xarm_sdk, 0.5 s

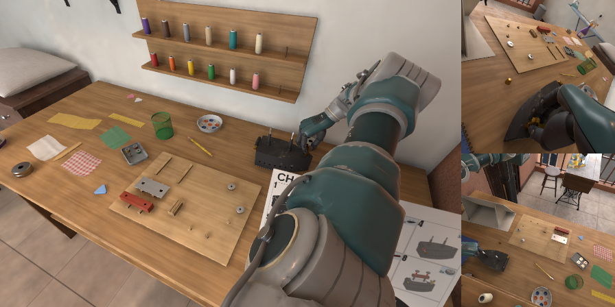R 147 -710 112, -1 0 -100, 82 58 -1, 3, tips 15 36 123, 25 53 125, 6 54 125, -10 40 63, -21 39 57. Base. Head -60 45. Camera 92 -78 658, 36 -61 -71, -86 -51 0
arm.set_servo_cartesian([146.8, -710.0, 111.8, -179.6, -0.2, 125.2])
arm.set_gripper_position(24)
arm.move_thumb(15.3, 35.8, 123.5)
arm.move_index(24.6, 53.1, 125.3)
arm.move_middle(6.3, 53.9, 124.9)
arm.move_ring(-9.8, 40.0, 63.4)
arm.move_little(-20.9, 39.2, 57.0)
base.move(0.0, 0.0, 0.0)
head.move(-59.5, 44.7)

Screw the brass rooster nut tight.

arm.set_servo_cartesian([147.2, -709.1, 112.0, -179.3, 0.2, 85.3])
arm.set_gripper_position(0)
arm.move_thumb(17.3, 55.4, 115.6)
arm.move_index(21.5, 42.1, 120.8)
arm.move_middle(5.1, 43.1, 119.9)
arm.move_ring(-9.7, 40.0, 58.6)
arm.move_little(-20.8, 40.1, 53.3)
base.move(0.0, -0.1, 0.0)
